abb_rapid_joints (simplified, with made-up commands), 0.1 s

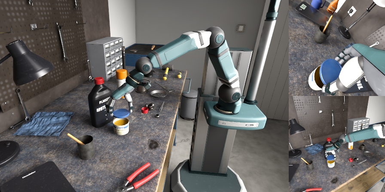R joints 65 22 92 28 0, 332 -555 970, 1 -2 -100, 42 -91 2, 74, tips 15 0 124, 21 89 125, 4 89 125. Torso joints 497. Camera 1080 -352 1400, -90 -11 -42, -12 99 0
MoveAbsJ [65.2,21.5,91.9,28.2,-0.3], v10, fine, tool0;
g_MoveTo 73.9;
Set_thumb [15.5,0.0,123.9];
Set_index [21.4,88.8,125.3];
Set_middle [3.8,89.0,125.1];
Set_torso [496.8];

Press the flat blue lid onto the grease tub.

MoveAbsJ [65.3,22.5,93.0,26.2,-0.3], v80, fine, tool0;
g_MoveTo 58.9;
Set_thumb [15.9,5.2,124.3];
Set_index [21.3,85.2,125.4];
Set_middle [3.8,87.4,125.0];
